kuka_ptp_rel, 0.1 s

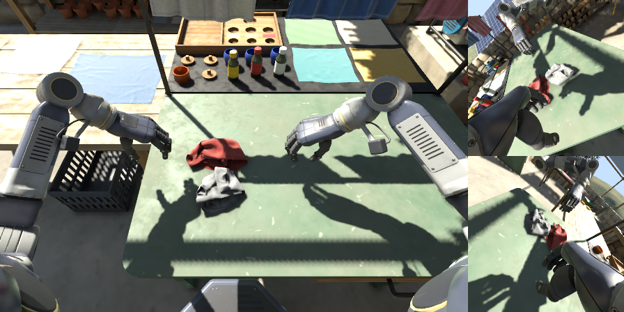R joints 58 62 -75 90 92 -83 -58, 457 -187 893, 0 0 -100, 8 100 0, 30, tips 15 24 124, 21 69 126, 4 70 125, -13 70 121, -27 71 110. L joints 54 52 -58 86 82 -98 -64, 463 225 895, 0 -1 -100, -9 100 -1, 61, tips 15 -9 125, 21 -85 126, 4 -85 126, -12 -82 122, -28 -90 109. Torso joints 551. Base. Head 0 55. Camera 106 0 1401, 57 0 -82, 0 -100 0

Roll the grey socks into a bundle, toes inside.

R: GRIP(30.6)
L: PTP_REL {A1 -0.11, A2 -0.47, A3 0.17, A4 0.51, A5 0.25, A6 0.15, A7 0.50}
L: GRIP(95.7)
L: SET_thumb({thumb_x 0.0, thumb_y 2.0, thumb_z -0.8})
L: SET_index({index_x 0.0, index_y -5.4, index_z -1.8})
L: SET_middle({middle_x 0.0, middle_y -6.8, middle_z -0.9})
L: SET_ring({ring_x 0.5, ring_y -6.1, ring_z -0.9})
